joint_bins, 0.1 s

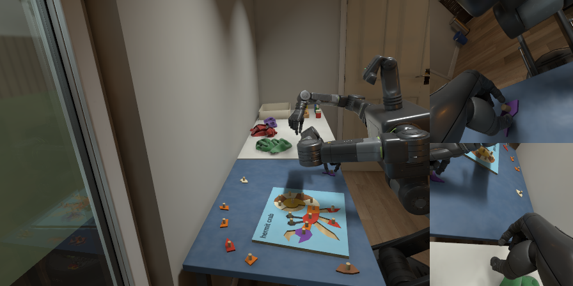R joints 117 89 -95 98 121 -78 -53, 420 -421 153, 0 0 -100, 46 89 1, 12, tips 15 28 124, 15 66 126, 6 43 74, -10 40 66, -22 40 59. L joints 93 -6 -94 90 118 -75 -75, 263 -146 27, 0 0 -100, 97 26 0, 12, tips 15 -28 125, 15 -66 126, 6 -43 74, -10 -40 66, -22 -39 59. Torso joints 174. Base. Camera 441 1207 639, 29 -91 -30, -96 -27 -11

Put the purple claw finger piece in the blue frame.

128 128 128 128 128 128 128 31 128 128 128 128 128 128 128 128 128 128 128 128 128 128 128 127 128 128 128 127 128 128 8 128 128 128 128 128 128 128 128 128 128 128 128 128 128 128 128 128 128 128
